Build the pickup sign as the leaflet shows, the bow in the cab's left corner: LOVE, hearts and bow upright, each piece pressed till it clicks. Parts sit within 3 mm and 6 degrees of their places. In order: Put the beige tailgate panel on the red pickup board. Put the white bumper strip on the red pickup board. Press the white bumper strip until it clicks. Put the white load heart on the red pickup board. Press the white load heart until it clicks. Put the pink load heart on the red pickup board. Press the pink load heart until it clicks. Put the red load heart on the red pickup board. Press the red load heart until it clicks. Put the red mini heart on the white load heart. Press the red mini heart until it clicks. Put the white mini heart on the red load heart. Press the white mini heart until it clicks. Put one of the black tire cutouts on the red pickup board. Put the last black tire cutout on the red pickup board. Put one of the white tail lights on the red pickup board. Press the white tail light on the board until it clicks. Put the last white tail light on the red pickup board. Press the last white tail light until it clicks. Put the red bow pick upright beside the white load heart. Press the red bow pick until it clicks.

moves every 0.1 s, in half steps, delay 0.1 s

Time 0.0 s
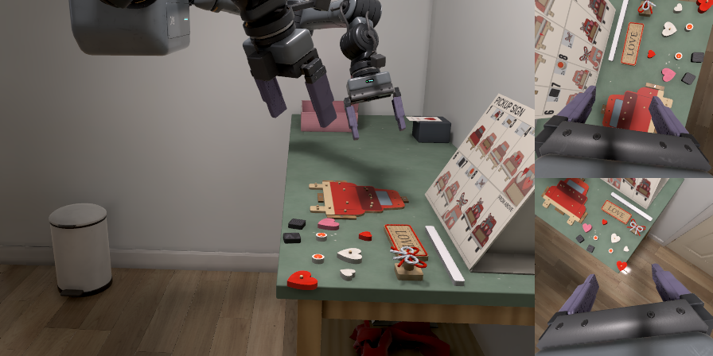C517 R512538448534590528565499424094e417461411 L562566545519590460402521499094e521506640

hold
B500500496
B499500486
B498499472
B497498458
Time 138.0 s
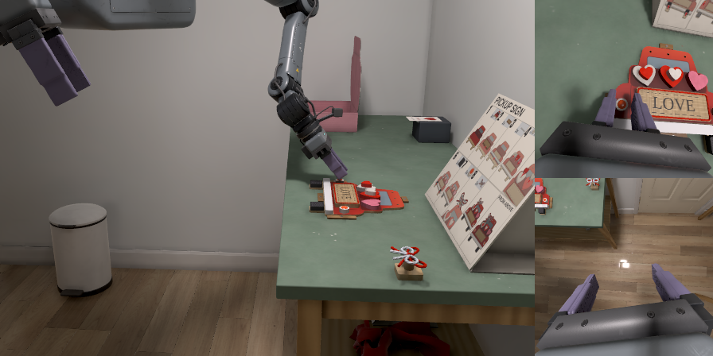C517 R437525420543590506516499401094e337449438 L551605593562578490485500401029e522495656

hold
hold
hold
hold
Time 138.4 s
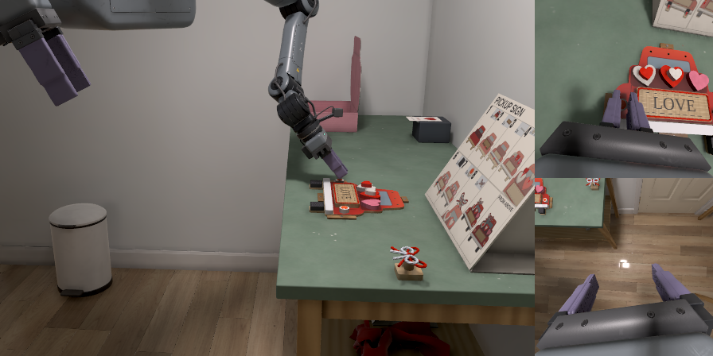C517 R437525420543590506516499401094e337449438 L551605593562578491485500401016e523495656

L500502500
L500512500
L502522500
L502522500
L502522500
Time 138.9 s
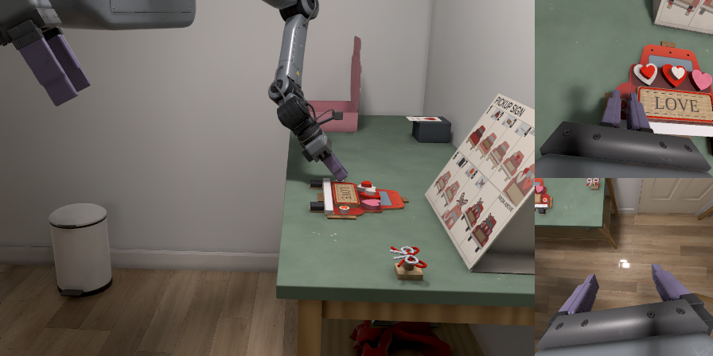C517 R437525420543590506516499401094e337449438 L551607593562578491485500401016e523497655

L504522500
L502520500
L500508500
L498494500500502500512
L498492500
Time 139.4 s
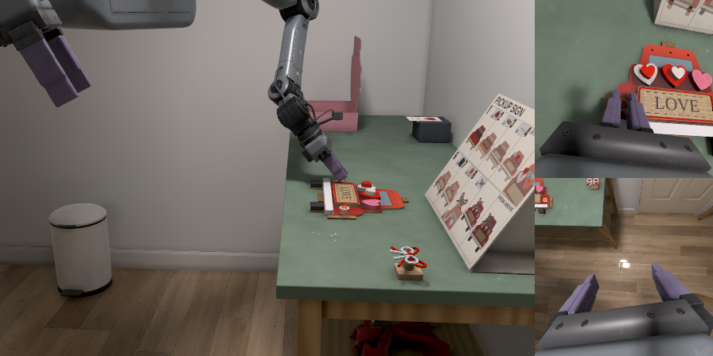C517 R438525420543590506516499401094e337449438 L551607593562578491485500401016e523497655

hold
hold
L500500500
L500510500
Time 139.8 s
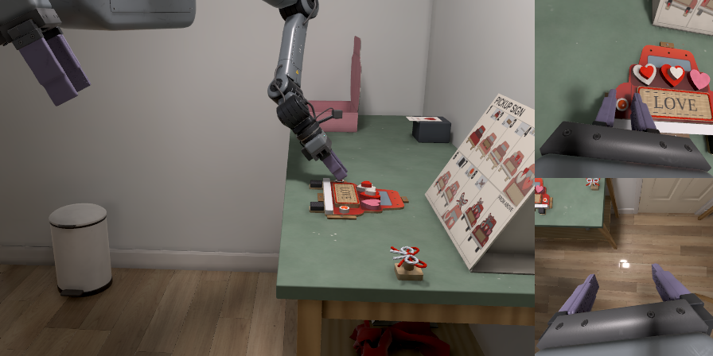C517 R437525420543590506516499401094e337449438 L551606593562577490484500401028e522496656

L500518500500500500483
hold
L500504500
hold
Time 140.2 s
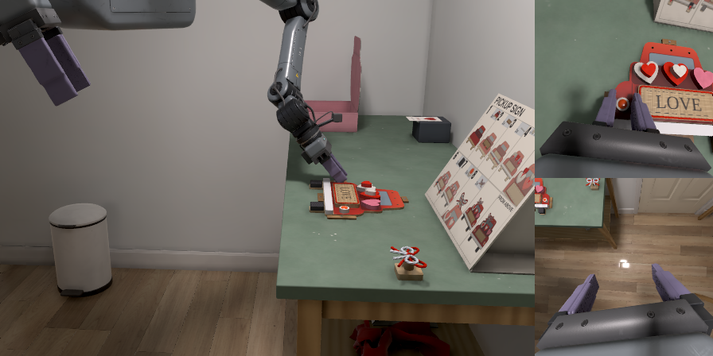C517 R437525419543590506516499401094e337449438 L551608593562577490484500401028e522498655

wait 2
L500500500500500500490
L500498500
L500496500
hold
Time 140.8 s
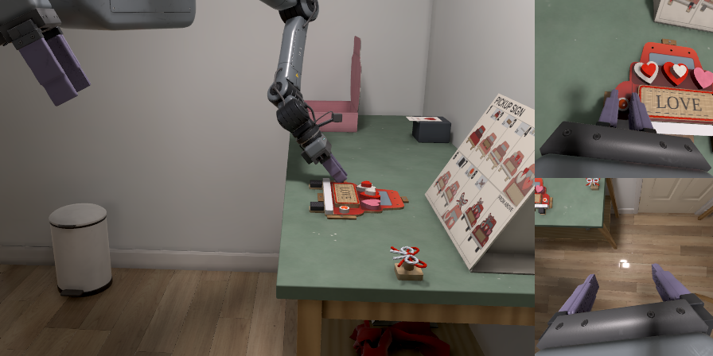C517 R437525420543590506516499401094e337449438 L551608593562577490484500401022e522498655

hold
L500498500
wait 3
L500502500
L500504500500500500510
L500504500500500500507
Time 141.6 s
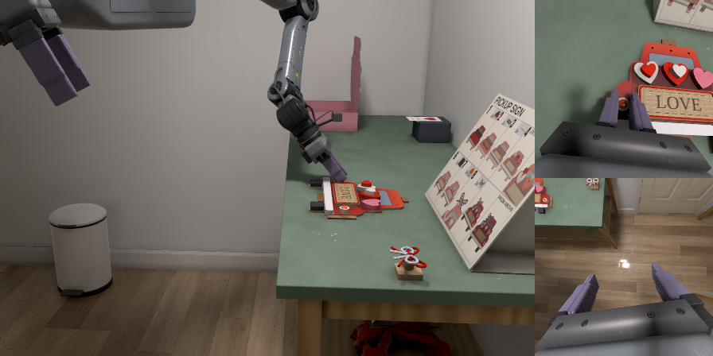C517 R437525420543590506516499401094e337449438 L551608593562577490484500401022e522498655

hold
hold
L500498500
L500486500
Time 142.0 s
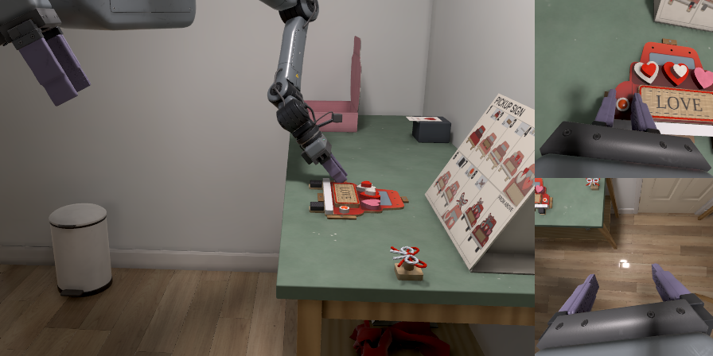C517 R437525420543590506516499401094e337449438 L551608593562577490484500401029e522498655

L500472498
L503458484
L505452462500498500507
L509464433
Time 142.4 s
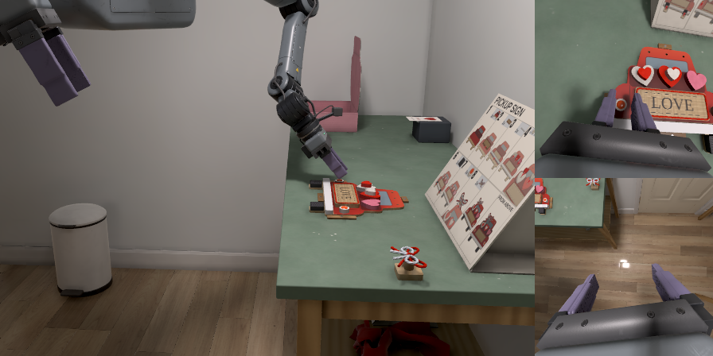C517 R437525420543590506516499401094e337449438 L551602592562578490484500401029e522494656

L509482406500498500513e523534462
L510492394
L512498393500498498513
L512502395500498498500
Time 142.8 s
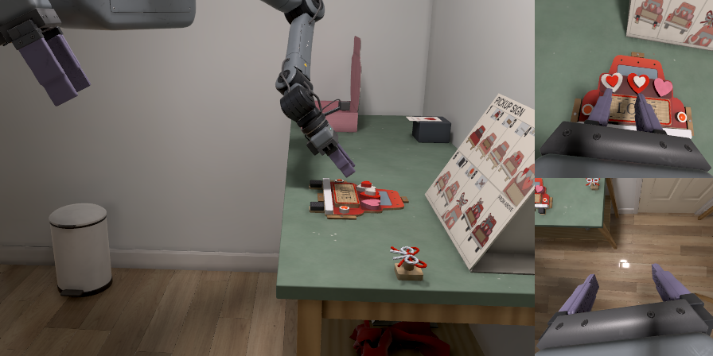C517 R437525419543590506516499401094e337449438 L553597573563577491486500401042e527500649

L510500392498498498506
L510498394
L510500394500498500507
L512500395500496500500
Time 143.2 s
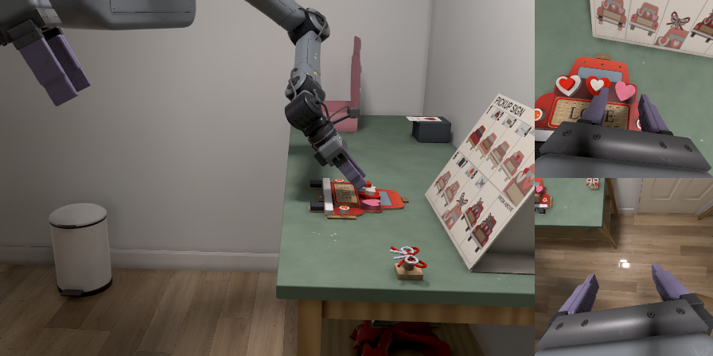C517 R437525420543590506516499401094e337449438 L556597549564576491487500401053e528515635

L512500395500498498506
L512498395500498498500
L512498395500498498506
L510500394
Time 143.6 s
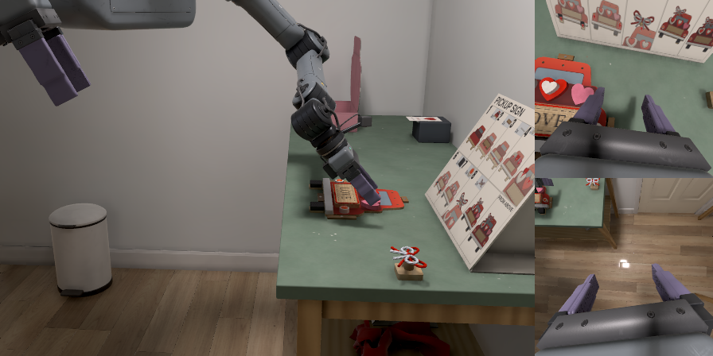C517 R437525420543590506516499401094e337449438 L559597526565576493489500401066e526528616

L510500394498498498506
L510498394
L512498395500498500506
L512498395500498500500
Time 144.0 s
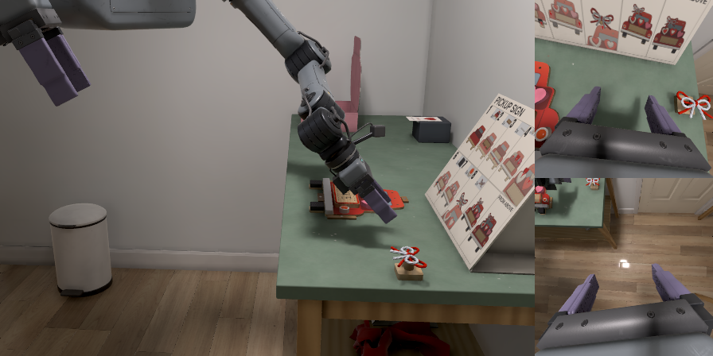C517 R437525420543590506516499401094e337449438 L561597503566575494491500400078e525532593

L510498392498498498506
L510500394
L510500400500500498500
L508502418
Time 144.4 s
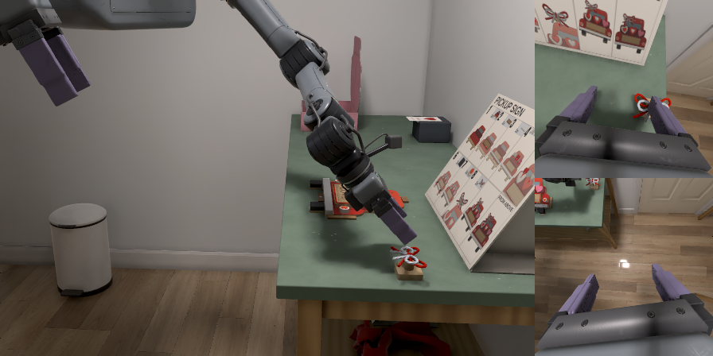C517 R437525420543590506516499401094e337449438 L564597479567574495493500400090e521530568

L506506442
L504506474
L500502494
hold
